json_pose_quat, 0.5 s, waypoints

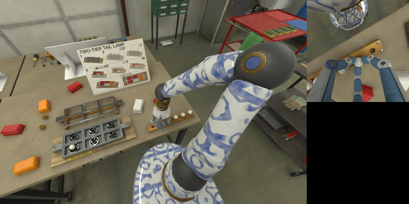R 349 -2 897, 0 0 -100, 81 59 0, 17, tips 0 -15 146, 15 9 146, -15 8 146. Base. Camera 12 131 1547, 59 -16 -79, -26 -97 0
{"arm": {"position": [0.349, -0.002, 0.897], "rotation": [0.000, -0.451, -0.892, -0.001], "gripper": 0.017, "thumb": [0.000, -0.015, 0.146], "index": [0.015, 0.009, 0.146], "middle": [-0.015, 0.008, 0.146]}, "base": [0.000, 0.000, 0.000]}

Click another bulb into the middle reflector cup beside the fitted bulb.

{"arm": {"position": [0.351, 0.002, 0.932], "rotation": [0.001, -0.451, -0.893, -0.004], "gripper": 0.002, "thumb": [0.000, 0.001, 0.138], "index": [-0.005, -0.002, 0.134], "middle": [0.005, -0.003, 0.134]}}
